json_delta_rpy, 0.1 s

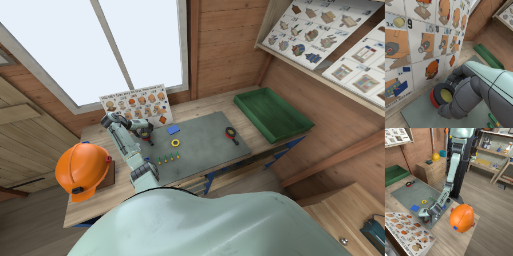R 716 -82 59, -1 0 -100, 9 -100 0, 58, tips 19 15 149, 31 92 150, 8 93 150, -13 52 67. Base. Head -36 52. Camera 91 -44 780, 50 -36 -78, -59 -81 0

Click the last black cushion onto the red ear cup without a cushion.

{"arm": {"position": {"x": -0.5, "y": 0.5, "z": -0.6}, "grip": 0.52, "thumb": {"thumb_x": -0.5, "thumb_y": -4.1, "thumb_z": 0.0}, "index": {"index_x": 0.2, "index_y": 2.4, "index_z": 0.1}, "middle": {"middle_x": -0.1, "middle_y": 2.8, "middle_z": 0.2}}}
